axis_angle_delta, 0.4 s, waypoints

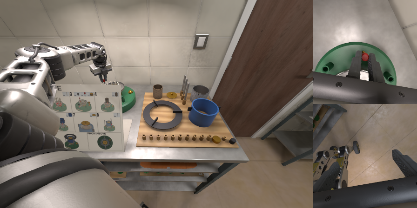R 250 -379 214, 0 0 -100, 0 -100 0, 110. L 452 693 140, 6 34 -94, 99 -17 0, 15. Base. Head 33 41. Camera 111 46 479, 63 41 -66, 54 -84 0

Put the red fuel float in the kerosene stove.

right position: 0.0 0.0 0.0
left position: -0.1 -0.1 -2.3; rotation: 0.83 0.56 0.00 0.5; gripper: 1.1
base: 0.0 0.0 0.0
